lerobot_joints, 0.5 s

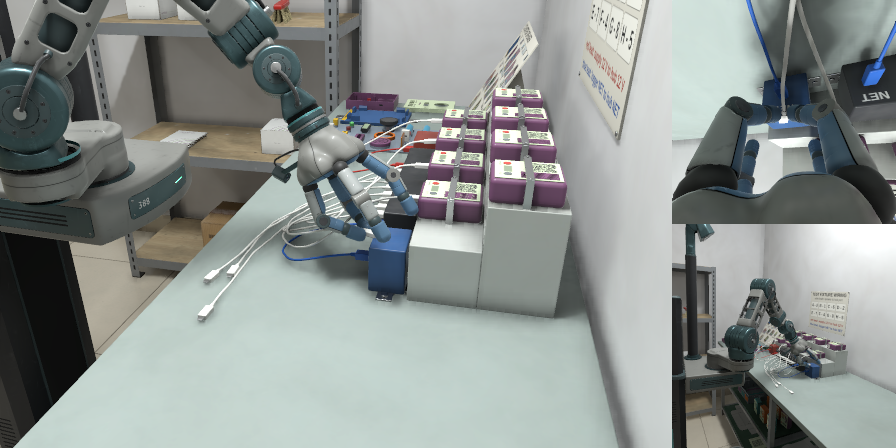R joints 70 -104 26 117 26 11 -8, 565 -22 890, 56 -13 -82, 73 55 41, 67, tips 0 -17 155, 17 0 157, 0 69 164, -70 0 165. Torso joints 571. Base. Camera 743 -795 1276, -26 86 -44, 96 28 -1
{"j1.pos": 69.6, "j2.pos": -104.4, "j3.pos": 25.6, "j4.pos": 117.3, "j5.pos": 26.0, "j6.pos": 10.7, "j7.pos": -7.6, "grip.pos": 42, "thumb_x.pos": 0.0, "thumb_y.pos": -17.2, "thumb_z.pos": 154.7, "index_x.pos": 17.4, "index_y.pos": 0.0, "index_z.pos": 157.4, "middle_x.pos": 0.0, "middle_y.pos": 68.6, "middle_z.pos": 164.0, "ring_x.pos": -69.7, "ring_y.pos": 0.0, "ring_z.pos": 164.8, "t1.pos": 571.1, "forward.pos": 0.0, "left.pos": 0.0, "turn_left.pos": 0.0}

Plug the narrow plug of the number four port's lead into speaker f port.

{"j1.pos": 70.5, "j2.pos": -106.8, "j3.pos": 21.1, "j4.pos": 119.9, "j5.pos": 27.0, "j6.pos": 12.9, "j7.pos": -7.3, "grip.pos": 44, "thumb_x.pos": 0.0, "thumb_y.pos": 4.7, "thumb_z.pos": 141.7, "index_x.pos": -19.6, "index_y.pos": 0.0, "index_z.pos": 130.5, "middle_x.pos": 0.0, "middle_y.pos": 95.9, "middle_z.pos": 156.1, "ring_x.pos": -104.5, "ring_y.pos": 0.0, "ring_z.pos": 152.1, "t1.pos": 571.2, "forward.pos": 0.0, "left.pos": 0.0, "turn_left.pos": 0.0}
